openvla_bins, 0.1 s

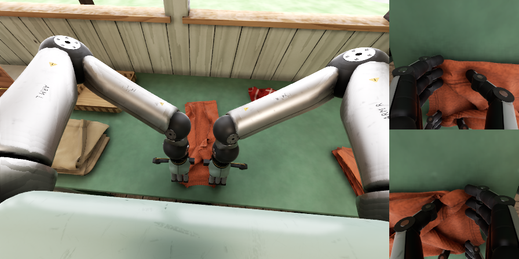R 89 183 634, 0 53 85, -6 85 -53, 36, tips 0 -28 145, 23 25 147, 0 26 147, -23 26 147. L -53 174 639, 0 54 84, 6 -84 54, 37, tips 0 28 145, 23 -25 146, 0 -26 146, -23 -26 147. Base. Head 5 57. Camera 653, 0 -54 -84

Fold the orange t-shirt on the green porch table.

128 127 128 128 128 128 56 128 129 128 128 126 128 128 127 128 128 126 128 128 128 129 128 128 128 57 128 126 128 128 130 128 128 130 128 128 130 128 128 128 128 128 128
